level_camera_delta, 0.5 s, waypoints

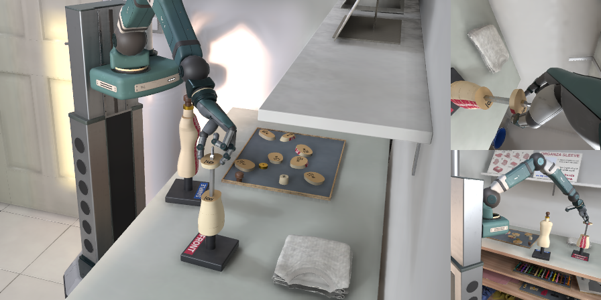R -14 576 1207, -26 80 -54, 90 -1 -43, 29, tips 15 16 125, 15 75 125, 6 44 66. Base. Camera 861, 1 42 91, 100 -3 0

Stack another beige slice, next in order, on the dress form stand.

R500570500500498500485t500506500i501495499m500499501 B501500500
